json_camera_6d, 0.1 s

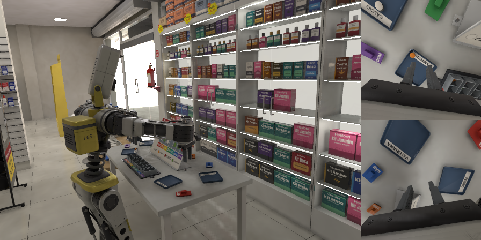R 39 214 1360, 5 98 20, -51 20 -84, 40. L -336 167 1821, 5 98 20, 49 15 -86, 28. Base. Camera 589, -5 -98 -20
{"right": {"position": [0.039, 0.214, 1.360], "rotation": [0.858, 0.066, -0.509, -0.512, 0.197, -0.836], "gripper": 0.040}, "left": {"position": [-0.336, 0.167, 1.821], "rotation": [0.868, -0.144, 0.475, 0.494, 0.148, -0.857], "gripper": 0.028}, "base": [0.000, 0.000, 0.000]}

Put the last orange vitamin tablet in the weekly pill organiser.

{"right": {"position": [0.040, 0.213, 1.361], "rotation": [0.858, 0.066, -0.510, -0.512, 0.198, -0.836], "gripper": 0.040}, "left": {"position": [-0.344, 0.175, 1.847], "rotation": [0.869, -0.145, 0.473, 0.492, 0.154, -0.857], "gripper": 0.028}, "base": [0.000, 0.000, 0.000]}
